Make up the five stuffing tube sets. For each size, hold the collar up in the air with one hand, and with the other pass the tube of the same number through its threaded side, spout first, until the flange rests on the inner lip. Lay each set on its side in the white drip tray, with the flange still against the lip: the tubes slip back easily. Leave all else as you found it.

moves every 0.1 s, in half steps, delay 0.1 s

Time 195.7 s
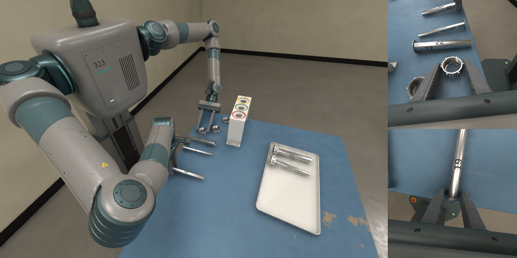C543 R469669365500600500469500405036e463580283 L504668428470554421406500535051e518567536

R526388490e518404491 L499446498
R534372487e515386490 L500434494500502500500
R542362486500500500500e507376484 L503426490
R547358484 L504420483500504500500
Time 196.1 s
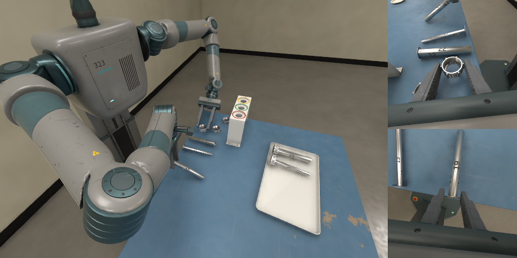C543 R473653364500600499469499405036e465567282 L505661428470555422406500535051e515562538

R552358484 L508418477500504500500
R555358483 L512416472
R558360484500502500500 L520416462500504500500
R560360483501504502500 L524414452498504501500
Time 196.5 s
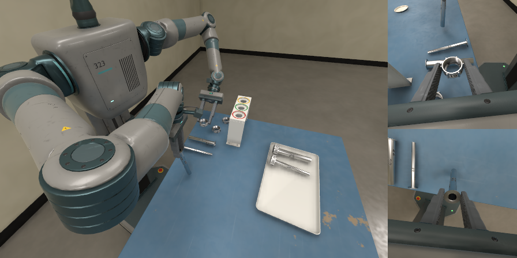C543 R481631361500600500469500405036e465548280 L506649425469555423407500537051e512558541

R561360485501508504500e486408501 L532416440498506501500
R561362487501510504500e488412507 L538420427
R565364490504514505500e492418514 L547424413499506498500e562510454
R569368495504516505500 L554430397
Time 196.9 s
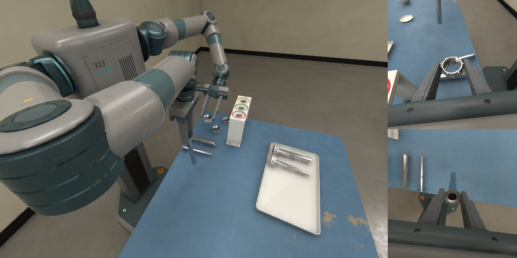C543 R490612359499600500467499406036e462533279 L510637418467555423408499539051e514557540

R575374499504518505500 L561438386499506498500
R578384502502518506500 L565446374
R584398506502518506500 L562456368498504501500
R590408510502516506500 L559464365498504501500
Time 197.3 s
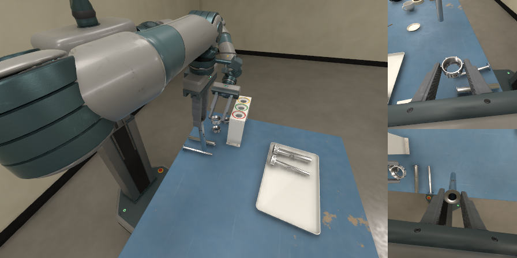C543 R503589358495600502457500410036e463522283 L521626400464555425410500543051e527560528

R596424514503518503500 L552470364498504501500e590510373
R601440516503518503500 L546474364499504498500e583502371
R596464516503518503500 L532480374499504498500
R589484513501516504500 L518482388
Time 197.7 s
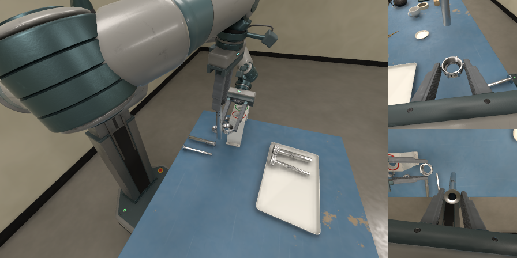C543 R518576360492600505449500414036e468517293 L530621379461554425411499545051e541561510

R568500510501514502500 L503482413499502498500
R548510507501510502500 L493484438499502498500
R525510503 L491488465
L491492482
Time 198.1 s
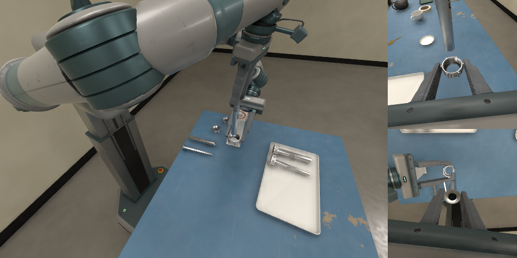C543 R531575362489599507442499418036e474518302 L533619363460554426412500547051e549561495

R502502499
hold
hold
hold
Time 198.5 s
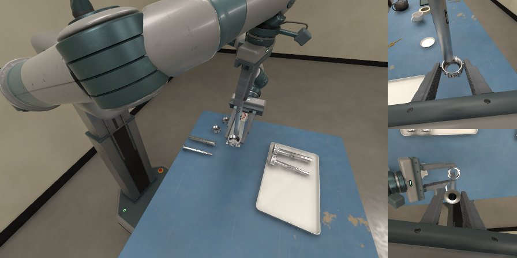C543 R533576363489599507441499419036e475519303 L532618361460554426412500547051e550561493

R495510498502502499500
R492522497503502501500
R491536495503500503500
R494542496503500503500
R497544497503500503500e507528495
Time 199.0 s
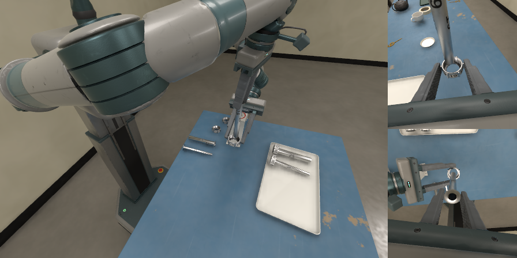C543 R532579362489599508441500419036e475521302 L532619361460554426412500547051e550561493

R497546499e505524496
R496552500e507530495
R496564500e506538493
R496580500
